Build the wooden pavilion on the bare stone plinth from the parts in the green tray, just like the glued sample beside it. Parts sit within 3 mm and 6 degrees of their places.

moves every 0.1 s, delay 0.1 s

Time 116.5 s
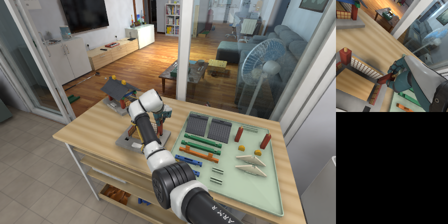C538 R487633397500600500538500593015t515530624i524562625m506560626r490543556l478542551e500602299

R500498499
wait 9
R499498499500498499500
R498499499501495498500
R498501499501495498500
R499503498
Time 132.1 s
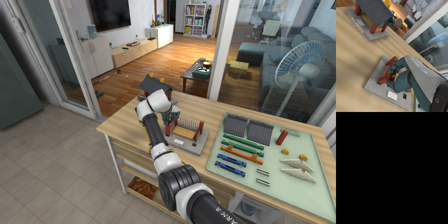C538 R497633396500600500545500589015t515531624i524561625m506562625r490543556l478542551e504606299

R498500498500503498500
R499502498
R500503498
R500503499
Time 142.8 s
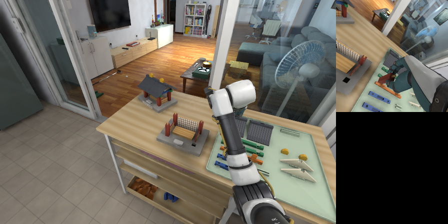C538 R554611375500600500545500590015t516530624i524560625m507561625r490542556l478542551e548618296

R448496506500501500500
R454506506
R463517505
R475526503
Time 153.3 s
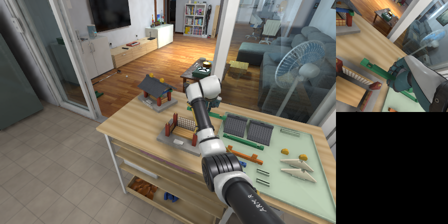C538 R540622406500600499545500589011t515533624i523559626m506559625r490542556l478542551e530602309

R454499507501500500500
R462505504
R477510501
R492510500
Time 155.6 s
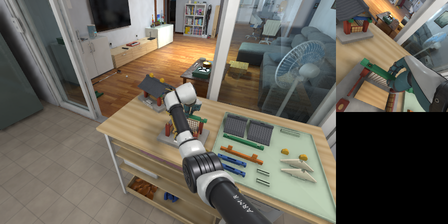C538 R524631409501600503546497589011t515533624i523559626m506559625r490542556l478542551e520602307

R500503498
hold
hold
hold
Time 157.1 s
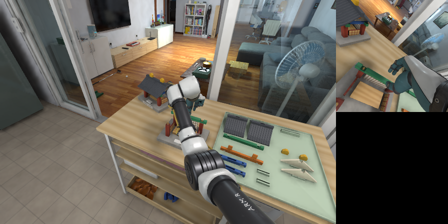C538 R530620407501600504546497589026t515526624i523567626m506567625r490541561l478539555e524602308

R549502484r500500502l501500504
R551507483i500501500r500500502
R550509483499500500500m500501501r500500502
R550509483t500499501r500500502l500500501
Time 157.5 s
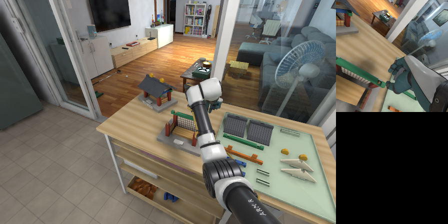C538 R549623401501600502547498588026t515526624i523568626m506567625r490541564l479539559e535608306

R549509484t500499500r500500502
R551509483499501500500
R551509483
R550510484m500501500
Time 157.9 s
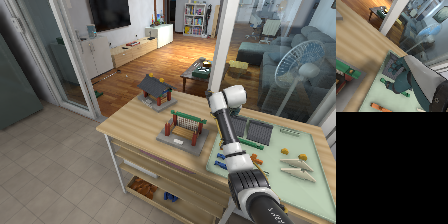C538 R573628394500600501547499588027t515525624i523568626m506568626r490541566l478539560e558613298

R546513485
R540517486
R531523489
R523527492499500500500
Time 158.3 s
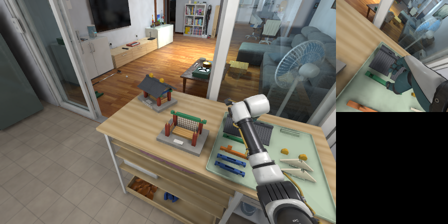C538 R589635389500600501547499588028t515525624i523568626m506569626r490541566l478539560e570614292

R514528494
R508527496500501500500
R503521498
R500515498
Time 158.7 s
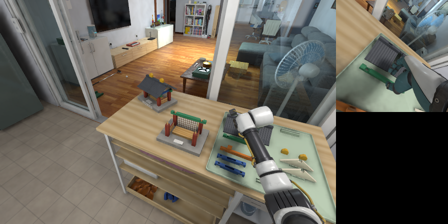C538 R595648387500600500548500588028t515525624i523568626m506569626r490541566l478539560e574616287

R499507498
hold
hold
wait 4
R499503499t500501501i500499500m500498500
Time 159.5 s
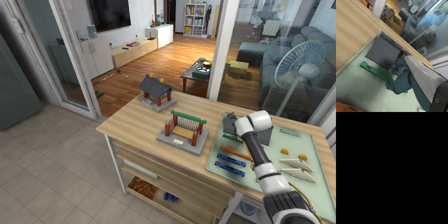C538 R595650387500600500548500588028t515525624i523568626m506569626r490541566l478539560e574617286

R499508499t501500500m500499499
R499511499t501504499i500497499m500496499l501500499
R499509499t500505500i500495500m500494500l501500500
R500506499t500504500i500495500m500495500
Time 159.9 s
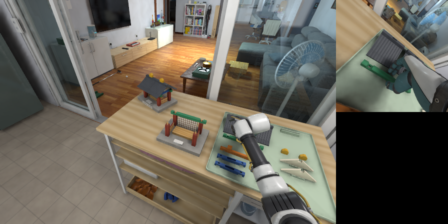C538 R595655387500600500548500588024t515527624i523566625m506566625r490541566l479539559e573617286

R500502499i500496500m500495500
Rt500504500i500495500m500495500
Ri500495500m500495500
Rt500504500i500495500m500495500
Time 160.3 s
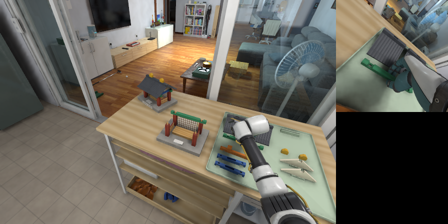C538 R595656387500600500548500588014t515531624i524561626m506560626r490541566l479539560e573618286

Rt500501499i500499499m500499499
Rt501507498i499497499m500497498r500500499l500500499
Rt501513496i499496498m500495497r500500497l500500497
R499497498t501516495i499494498m500494497
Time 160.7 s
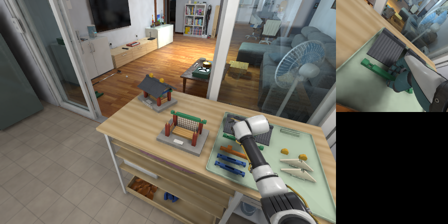C538 R595656387500600500548500588013t515531624i523559625m506559625r490541565l479539559e573618286

R499492498i499493498r500500497
R499484498t501514496m500493497r500500497l501501497
R498473499
R496463499r500500497
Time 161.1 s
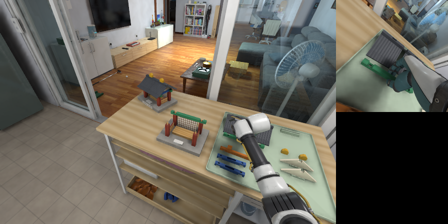C538 R595652387500600500548500588011t515533624i524559626m507559625r490540561l479540556e573617286

R492458499r500501497l500500498
R487456499
R480457499500499500500r500501497l500500498
R473460499
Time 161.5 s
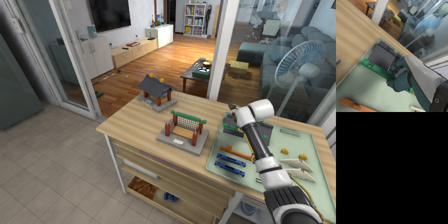C538 R591635387500600500548500588011t515533624i524559626m507559625r490541558l479540553e575614289

R466467499
R459473499r500501499l500501499
R453481499
R450487499
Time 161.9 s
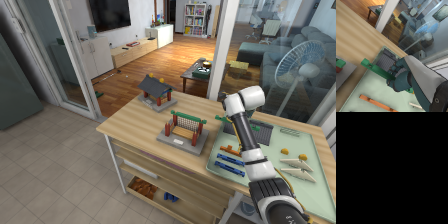C538 R576623387500600501548499588011t515533624i524559626m507559625r490542557l478541552e566614294

R448492499500499500500
R448495499
R448497499
R447498499
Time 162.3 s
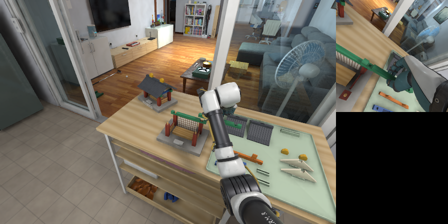C538 R554620387500600501547499588011t515533624i524559626m507559625r490542556l478541551e547616298

R446498498499499500500
R447497499
R448498499500499500500
R449499499
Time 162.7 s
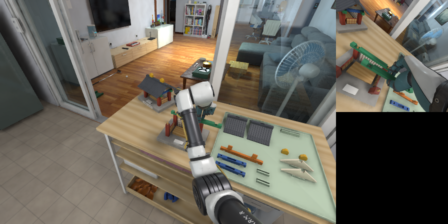C538 R532620387500600500546500589011t515533624i524559626m507559625r490542556l478541551e527615299

R455504498
R463509499
R478512499
R491512499
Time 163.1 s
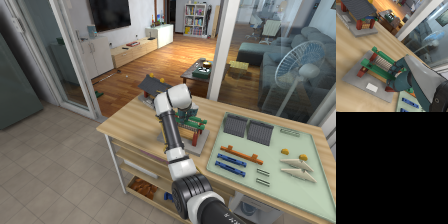C538 R514623387500600500546500589011t515533624i524559626m507559625r490542556l478541551e513613297

R499507499
hold
hold
R499498498
hold
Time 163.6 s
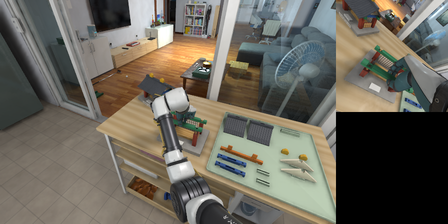C538 R514626387500600500546500589011t515533624i524559626m507559625r490542556l478541551e512614295

hold
hold
R499499499501500500500
R499500498503500500500
R499501498504500500500
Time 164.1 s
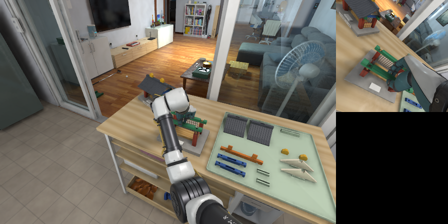C538 R513626387500600501546499589011t515533624i524559626m507559625r490542556l478541551e512615294

R499502498
R499502499
R499504499t502513496i499493497r499501499l500501499
R499504499
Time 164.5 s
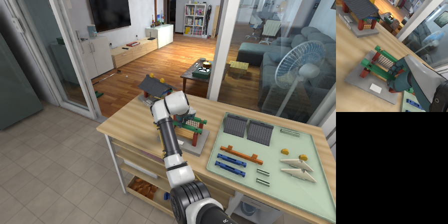C538 R513628387500600504546497589011t515533624i524559626m507559625r490542556l478541551e512617293

R500504498
R500503498
R499503499
R499504499
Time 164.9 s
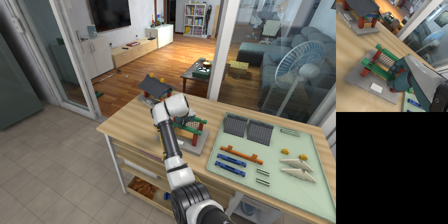C538 R513630387500600504546497589011t516533624i524559625m507559625r489543556l478542551e512618292

R499504499
R499503499
hold
hold
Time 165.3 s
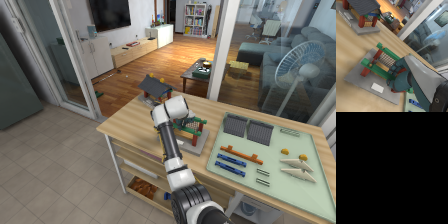C538 R513632387500600504546497589011t516533624i524559625m507559625r489543556l478542551e512618292

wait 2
Rt501510497i499495498m499495498
R500498498t500503500i500499500m500499500
Rt500499500i500501500m500501500
R499497499t500497500i500503500m500503500
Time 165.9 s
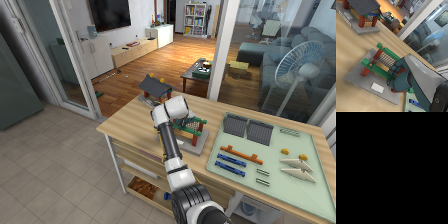C538 R513632387500600504546497589012t515532624i524560625m507559625r489543556l478542551e512618292

R499492499t500495500i500506500m500507500
R500486498t500494500i500507500m500507500r500499502l500499501
R506477493t500497500i500505500m500505500r500498506l501498505
R514472487r500498505l501498504
